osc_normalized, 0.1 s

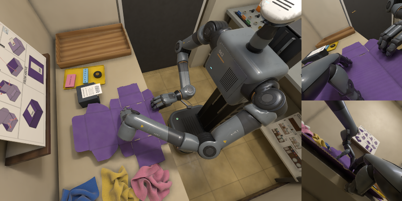R 432 -33 19, 71 1 -70, 70 4 71, 36, tips 17 21 124, 26 74 125, 6 73 125, -15 74 121. L 588 -5 18, -23 -10 -97, -15 99 -7, 96, tips 17 13 122, 29 -106 123, 6 -107 125, -18 -107 121. Base. Camera 617 345 857, -17 -46 -87, -96 29 4

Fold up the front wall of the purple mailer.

[0.012, 0.000, 0.045, -0.003, 0.034, 0.000, 0.29, 0.004, 0.017, -0.002, -0.001, -0.015, 0.000, 0.000, -0.012, 0.001, -0.002, -0.021, 0.000, 0.000, 0.000, 0.000, 0.000, 0.000, 0.000, -0.85, 0.000, 0.000, 0.000, 0.000, 0.000, 0.000, 0.000, 0.000, 0.000, 0.000, 0.000, 0.000, 0.000, 0.000, 0.000]
